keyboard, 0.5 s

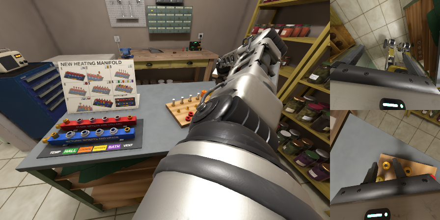R 384 335 698, 33 86 40, 76 0 -65, 42. L -359 109 -194, 0 100 0, 47 0 88, 110. Base. Head -62 38. Camera 427, 0 62 78, 100 0 0

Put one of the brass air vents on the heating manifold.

R> f35
